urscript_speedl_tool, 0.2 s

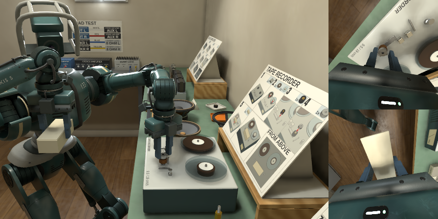R -299 331 672, 0 100 0, 100 0 3, 51. L 2 424 733, 0 100 0, 80 0 60, 31. Base. Camera 561, 0 35 93, 100 -1 0

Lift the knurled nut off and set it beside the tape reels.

speedl(in_tool([0.000, 0.000, 0.000, 0.00, 0.00, 0.00]), a=5) # right
rq_move(159) # right
speedl(in_tool([0.000, 0.000, 0.000, 0.00, 0.00, 0.00]), a=5) # left
rq_move(255) # left
set_base([0.000, 0.000, 0.00])
